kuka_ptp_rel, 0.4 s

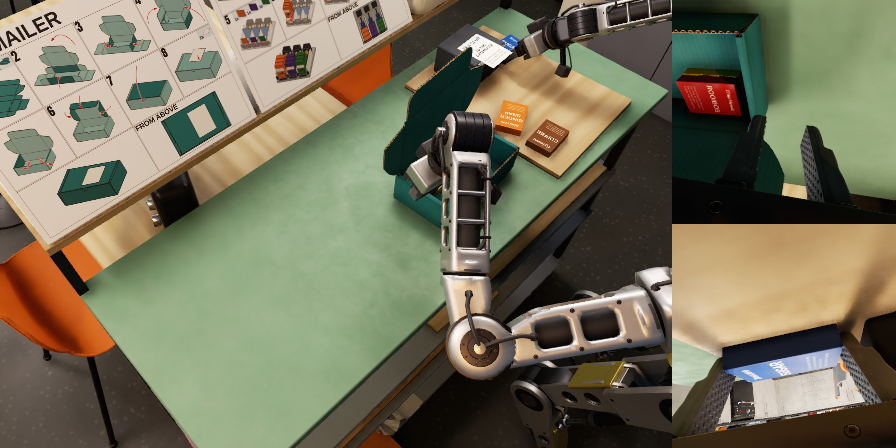R joints 97 55 -122 85 51 -37 68, 617 -381 30, 68 -13 -72, 18 98 -1, 84. L joints 63 47 -43 109 71 -102 34, 481 214 151, 31 -14 -94, 27 96 -6, 30. Torso joints 384. Base. Camera 183 797 925, 38 -44 -81, -76 -65 0

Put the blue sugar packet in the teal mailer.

R: PTP_REL {A1 3.60, A2 4.16, A3 0.70, A4 6.82, A5 0.12, A6 -4.31, A7 -0.94}
R: GRIP(76.3)
